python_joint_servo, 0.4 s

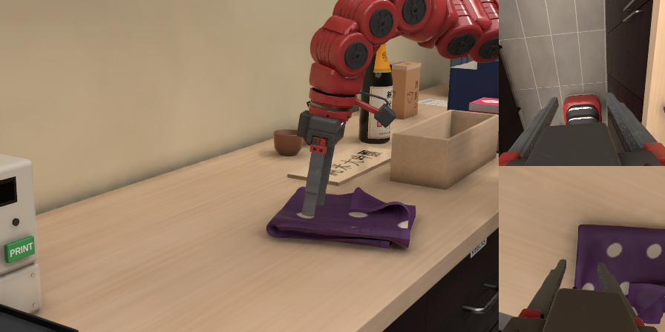R joints -5 14 29 13 36 -33 46, 550 -488 63, 4 -13 -99, -97 -25 0, 52. L joints 10 34 -22 -3 8 -29 33, 659 -49 202, 0 0 -100, 0 -100 0, 80. Torso joints 806. Camera 1584 57 407, -82 -52 -24, -54 84 1
right.servo_j([-0.082, 0.240, 0.504, 0.226, 0.620, -0.581, 0.802])
right.gripper.move(0.052)
left.servo_j([0.168, 0.589, -0.377, -0.044, 0.132, -0.513, 0.573])
left.gripper.move(0.080)
torso.move(0.806)

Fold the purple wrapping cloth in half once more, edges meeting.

right.servo_j([-0.089, 0.247, 0.474, 0.191, 0.559, -0.541, 0.761])
left.servo_j([0.170, 0.589, -0.379, -0.044, 0.133, -0.513, 0.574])
